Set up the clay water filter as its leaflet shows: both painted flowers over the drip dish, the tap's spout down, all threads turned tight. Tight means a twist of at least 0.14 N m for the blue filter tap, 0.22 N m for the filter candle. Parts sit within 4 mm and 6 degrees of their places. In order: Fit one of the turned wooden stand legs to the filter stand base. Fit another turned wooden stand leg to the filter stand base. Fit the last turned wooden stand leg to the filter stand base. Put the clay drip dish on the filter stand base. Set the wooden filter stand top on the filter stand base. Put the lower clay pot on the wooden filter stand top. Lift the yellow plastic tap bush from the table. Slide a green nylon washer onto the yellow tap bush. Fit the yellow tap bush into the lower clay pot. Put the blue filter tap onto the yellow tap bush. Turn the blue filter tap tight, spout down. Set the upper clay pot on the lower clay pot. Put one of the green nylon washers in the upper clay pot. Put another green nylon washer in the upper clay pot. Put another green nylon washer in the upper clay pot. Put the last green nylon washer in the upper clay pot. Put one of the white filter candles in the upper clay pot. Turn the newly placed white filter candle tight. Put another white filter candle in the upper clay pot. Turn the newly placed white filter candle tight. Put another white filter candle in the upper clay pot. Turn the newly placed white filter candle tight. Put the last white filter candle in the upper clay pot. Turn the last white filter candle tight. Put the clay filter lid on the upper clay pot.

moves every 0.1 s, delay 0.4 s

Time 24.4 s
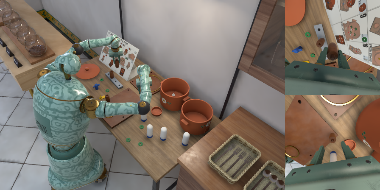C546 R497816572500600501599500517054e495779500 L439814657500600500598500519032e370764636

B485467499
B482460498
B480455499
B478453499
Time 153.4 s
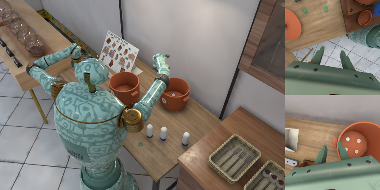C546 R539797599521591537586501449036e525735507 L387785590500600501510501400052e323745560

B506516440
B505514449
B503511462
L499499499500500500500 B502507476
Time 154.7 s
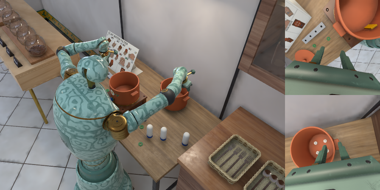C546 R573798563532591528564501423036e528735481 L426785605500600501476501403052e356745598

R499509499e509513496 L498510499e500514501
R499499499e505504497
L499499499
hold
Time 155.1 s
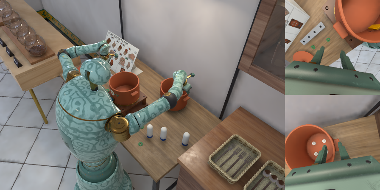C546 R573807563532591527564501423036e533744479 L426794605500600501476501403052e356753599

hold
hold
L508487503500503498482
R499500500 L518474507501507497500
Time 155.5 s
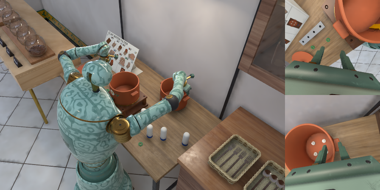C546 R572806563532591528564501423036e534745479 L426794605500600501476501403052e356755599

L533472512501514495500
R499500499500499500500 L546478516500522493500
L555486517501527492500
L558491515503528492500
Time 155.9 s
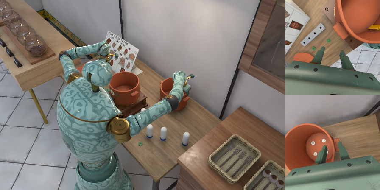C546 R572807563532591528564501423036e534745479 L429789606502600501472502404034e359755600

L560496512504529492500
L560500509505529493500
L561503506507530494500
L562505503509530494500
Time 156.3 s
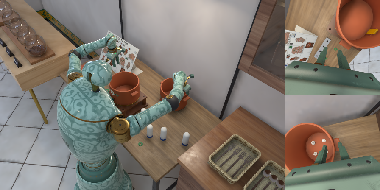C546 R572807562532591528565501424036e534745478 L451782613512599500440507420034e378756606

L561508500510530495500
L559509497511531496500
R500499500 L560511494512532497500
L559512491514532498500
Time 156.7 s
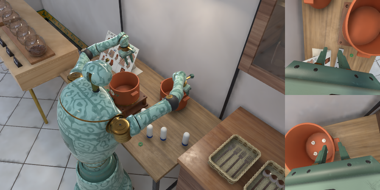C546 R572807563532591528565501424036e534745478 L477784617520598501413518453034e399755607

L558514488515532499500
L557515485517532499500
L555517483518533500500e542497475
L553520482519533501500e541495472
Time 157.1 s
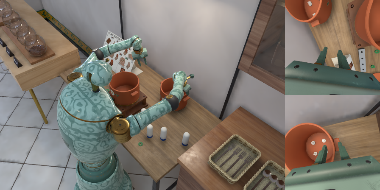C546 R572807563532591528565501424036e534745479 L501788615524597506403524500034e419754602

L548523482519531502500e537497471
L541526483518528502500e531503472
L528528488514520501500e521509479
L516527492509512500500e512511487
